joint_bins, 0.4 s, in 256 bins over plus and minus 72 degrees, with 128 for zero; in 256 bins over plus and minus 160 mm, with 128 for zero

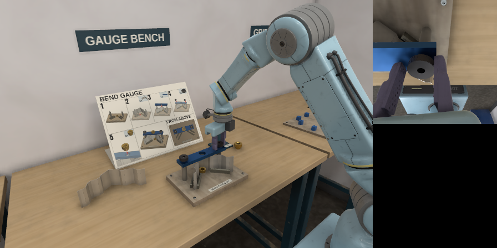R joints -31 28 -36 107 4 60 138, 526 42 108, -1 0 -100, 21 -98 0, 38. Torso joints 473. Camera -10 550 492, 77 -51 -39, -56 -83 -3

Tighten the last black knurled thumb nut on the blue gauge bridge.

144 126 152 124 114 126 55 135 128
